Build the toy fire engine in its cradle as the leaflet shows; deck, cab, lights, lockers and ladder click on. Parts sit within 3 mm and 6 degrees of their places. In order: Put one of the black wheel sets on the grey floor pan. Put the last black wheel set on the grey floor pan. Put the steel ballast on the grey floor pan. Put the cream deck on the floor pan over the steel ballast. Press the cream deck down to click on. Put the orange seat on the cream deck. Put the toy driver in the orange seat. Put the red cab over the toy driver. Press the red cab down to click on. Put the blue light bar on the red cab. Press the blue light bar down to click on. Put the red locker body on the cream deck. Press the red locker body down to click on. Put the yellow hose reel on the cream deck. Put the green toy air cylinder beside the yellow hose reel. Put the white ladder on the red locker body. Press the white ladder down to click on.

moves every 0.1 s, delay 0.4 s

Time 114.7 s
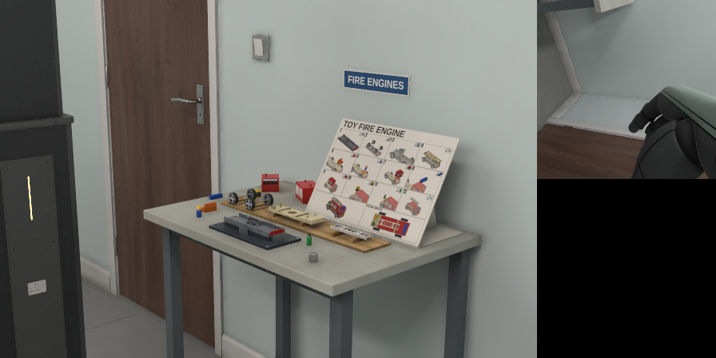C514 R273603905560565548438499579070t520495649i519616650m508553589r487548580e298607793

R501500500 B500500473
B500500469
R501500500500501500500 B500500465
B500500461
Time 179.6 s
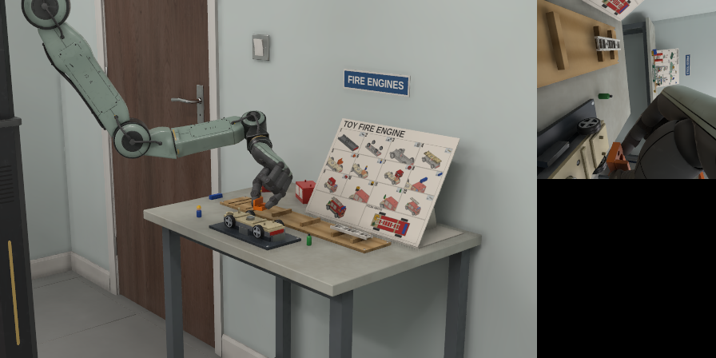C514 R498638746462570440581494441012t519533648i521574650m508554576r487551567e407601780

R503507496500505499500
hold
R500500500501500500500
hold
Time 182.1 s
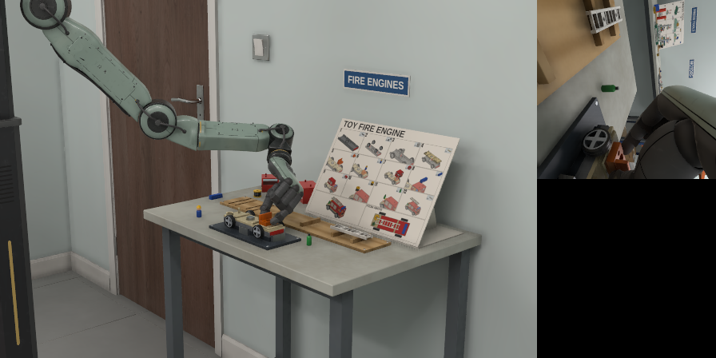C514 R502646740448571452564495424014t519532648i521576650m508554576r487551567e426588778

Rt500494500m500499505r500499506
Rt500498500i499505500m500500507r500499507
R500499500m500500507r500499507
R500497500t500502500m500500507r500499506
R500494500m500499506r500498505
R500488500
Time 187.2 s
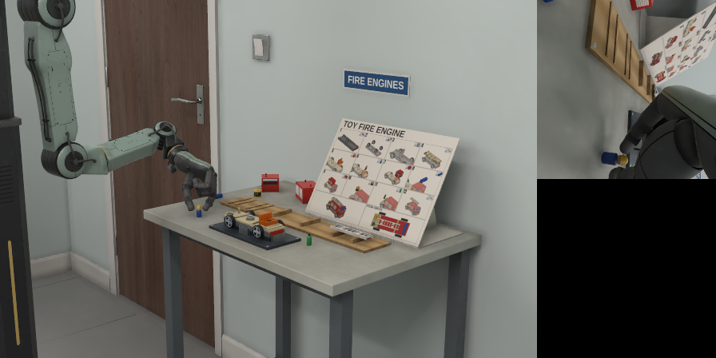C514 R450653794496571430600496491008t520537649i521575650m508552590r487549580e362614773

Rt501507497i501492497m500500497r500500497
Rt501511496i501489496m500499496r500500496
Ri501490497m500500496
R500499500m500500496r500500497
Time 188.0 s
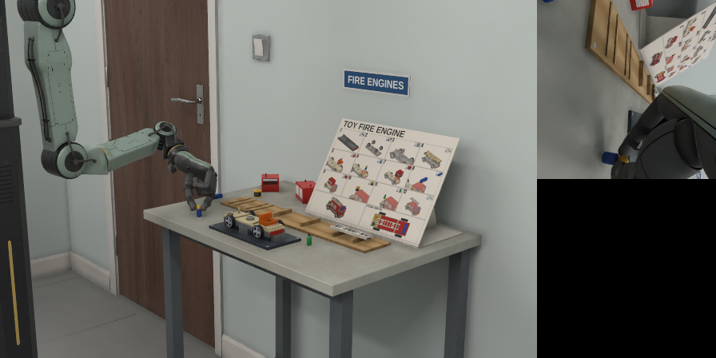C514 R450653794496571430600496491000t519542649i521570650m508552586r487549576e362614773

R501484500
R500486500m500500497r500501497
hold
Rm500501498r500501498
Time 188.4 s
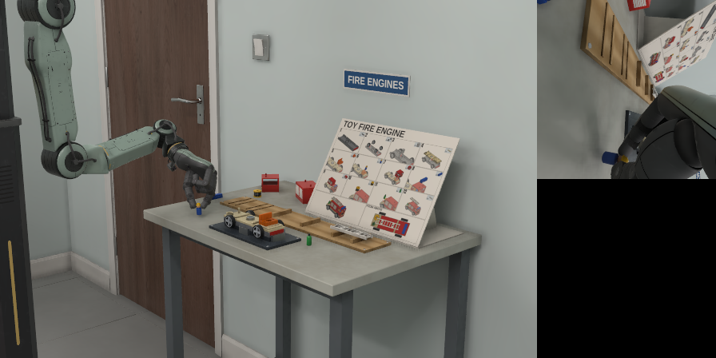C514 R450651794496571430600496491000t519542649i521570650m508552581r487549573e362614773

R500500500
Rt502511497m500501498r500502499
R500495499
R501486498500499500500
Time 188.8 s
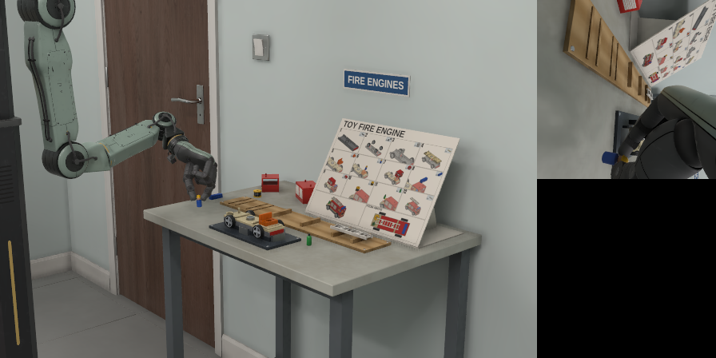C514 R451646794496571430600496491001t519542649i521570650m508552578r487550569e362614774

R506478493500497500500
R513472485500494500500
R520470476500491500500
R526473469500487501500
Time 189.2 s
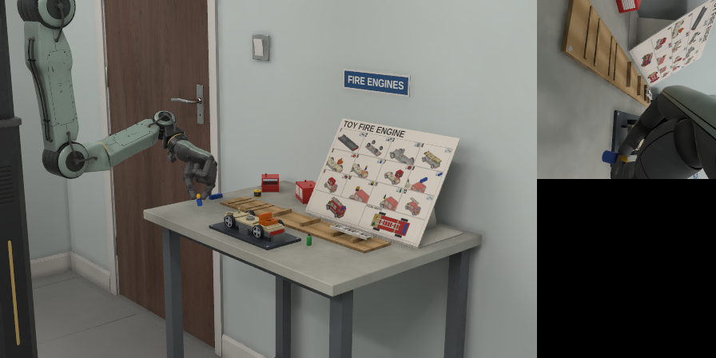C514 R451644794496571430600496491001t520542649i521570650m508554575r487552568e362614774

R530479465499485500500
R531484464499485500500
R531489464499485500500
R531493465500485499500
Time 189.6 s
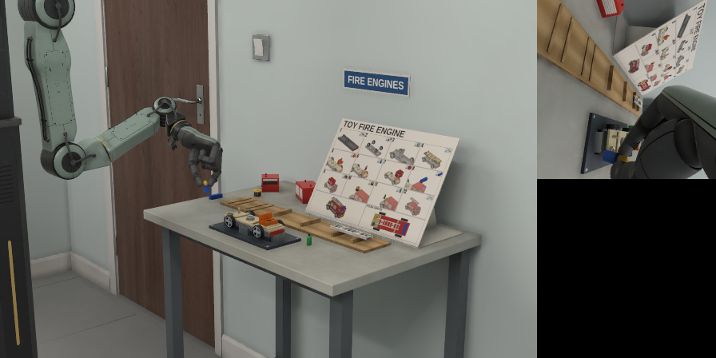C514 R458632787504572430600497502001t520542649i521570650m508554575r487552568e361614772

R531496465500485499500
R530500465500484500500
R530502465500484500500
R531506464500485499500
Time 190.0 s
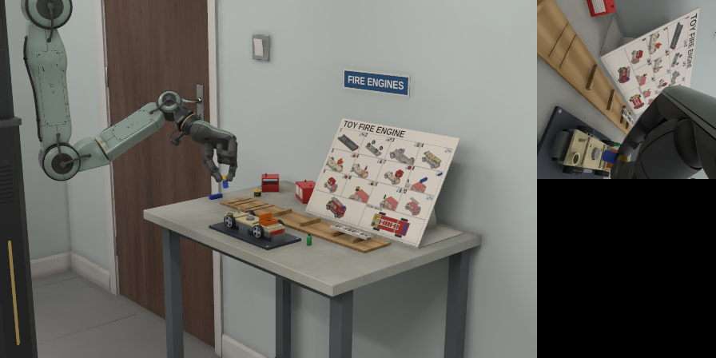C514 R472626771518571432597498524001t520542649i521570650m508554575r487552568e359614770

R532511463500485499500
R530517465500486499500
R525522471500488499500t500510497
R517523481500491500500
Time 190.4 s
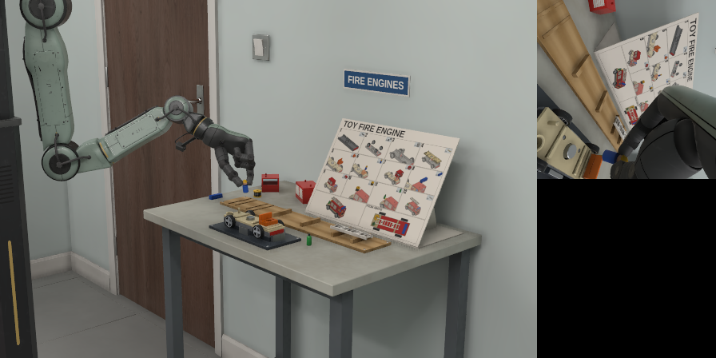C514 R486626756533571438589499546001t520542649i521570650m508554575r487552568e361614770

R509521490500495500500
R503515497
R500507500
hold
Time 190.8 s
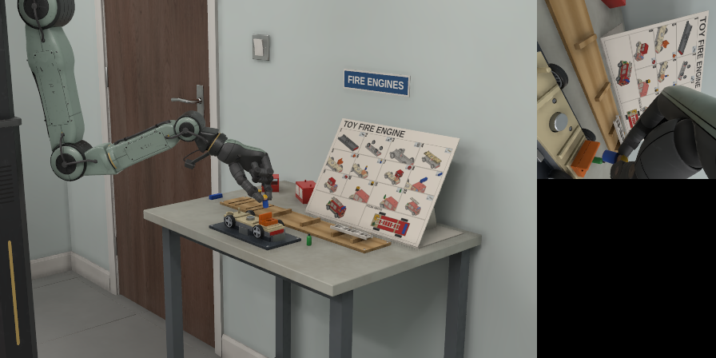C514 R498633742545571445578498562001t520542649i521570650m508554575r487552568e369614767

hold
hold
R500502500499500501500
R500503500
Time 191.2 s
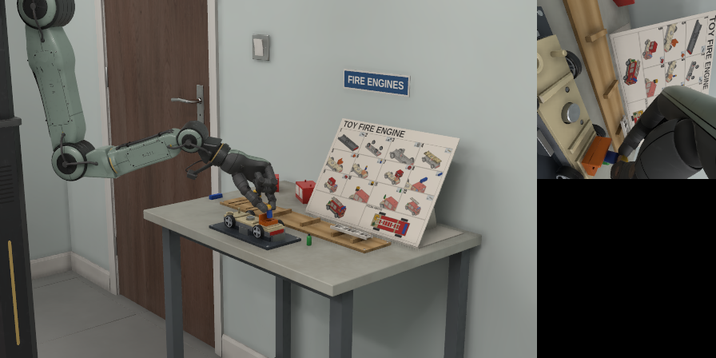C514 R500638740546571447577498564001t520542649i521570650m508554575r487552568e370614767

R500503501499500501500
R500502500499500501500
R500502500
R500503500
R499503500
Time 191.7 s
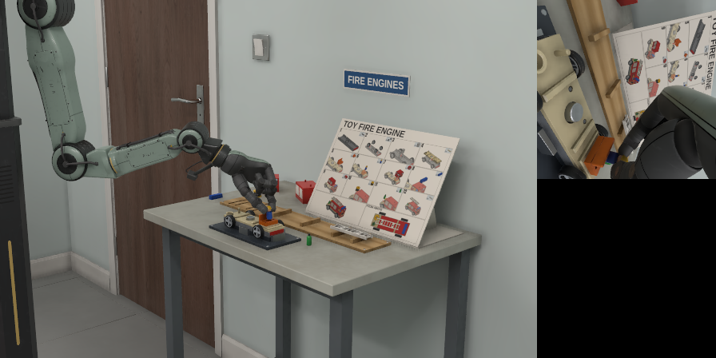C514 R500639740545571446577500564001t520542649i521570650m508554575r487552568e371614767

R499503500
R500504500
R500505500
R500507500
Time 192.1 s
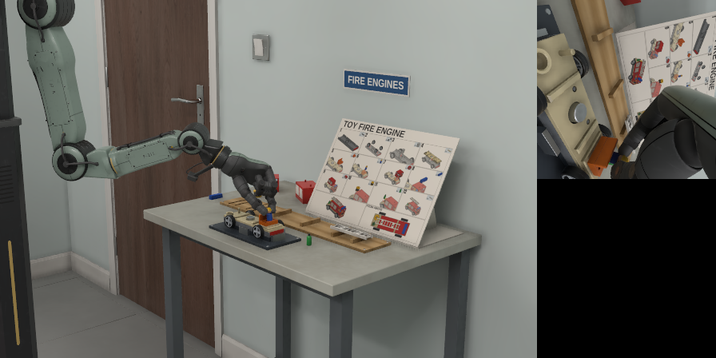C514 R500640740545571445577501564001t520542649i521570650m508554575r487552568e371614767

R500508500
hold
hold
R499504499
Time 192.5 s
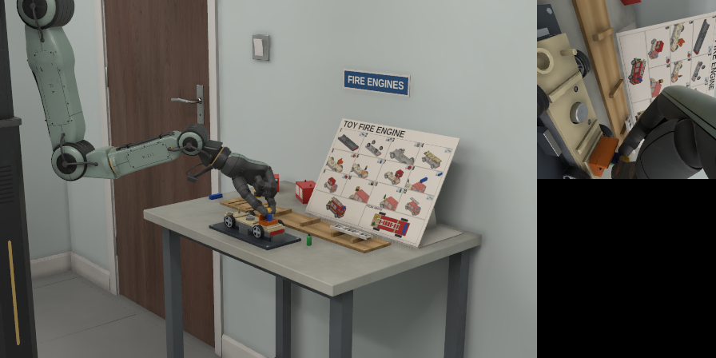C514 R500641741545570445577500564000t519542649i521570650m508554575r487552568e370614767

R499500499
R500496499
R500492500
R500493500
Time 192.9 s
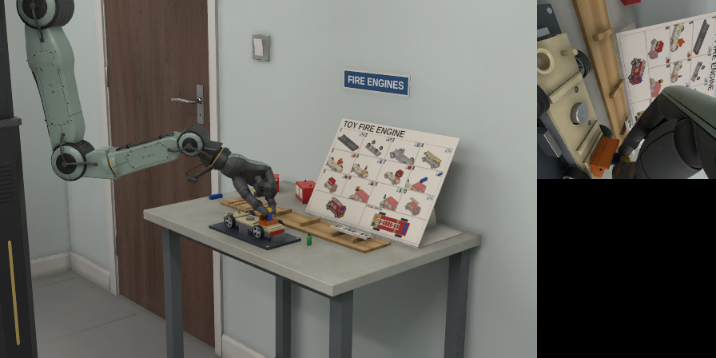C514 R500641741546570445577500564000t518543648i521570650m508554575r487552568e370614767

hold
hold
hold
R500501500
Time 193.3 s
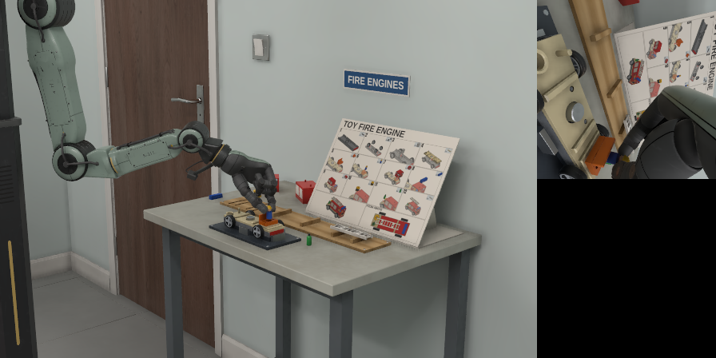C514 R500639740545571445577501564000t519543649i521570650m508554575r487552568e371614767

R500503500501500499500
R499503499
R500503499501500499500
R501503501
R500504501
hold
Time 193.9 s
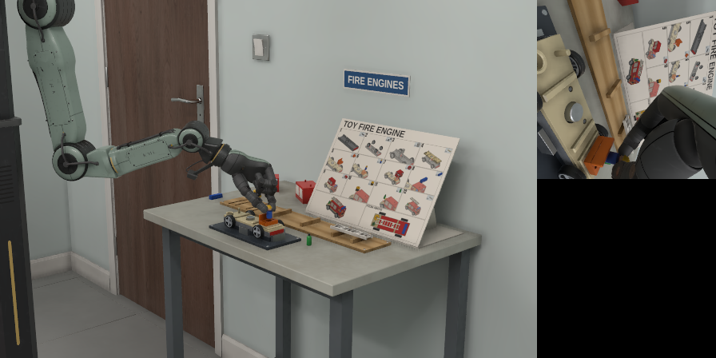C514 R500639740545571446577500564000t519543649i521570650m508554575r487552568e371614767

R499501501t503510497
R499501500
R499501499
hold
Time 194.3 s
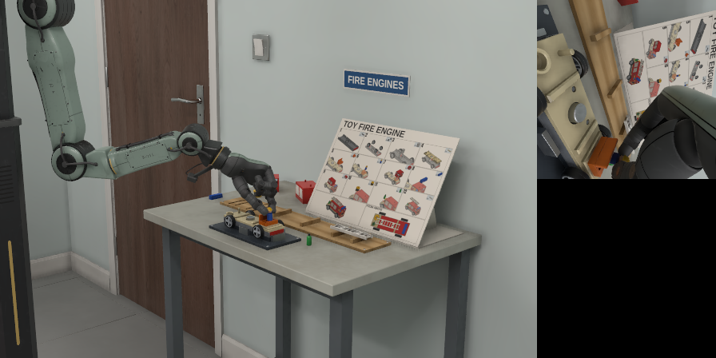C514 R500641740546571446577499564000t519543649i521570650m508554575r487552568e370614767

R500501499
hold
R501502499
hold
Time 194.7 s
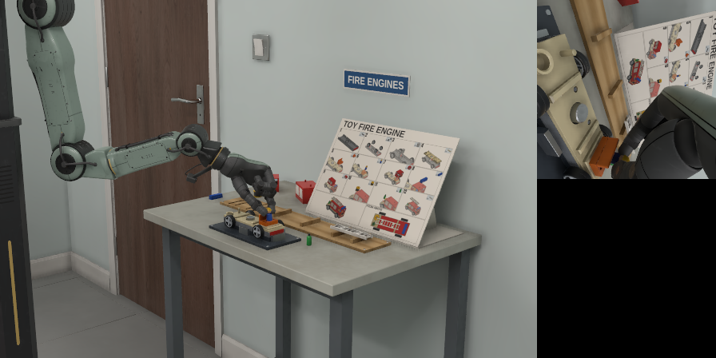C514 R499641740546571446577499564000t520543648i521570650m508554575r487552568e370614767

R501502500
R501502501
hold
R500504500
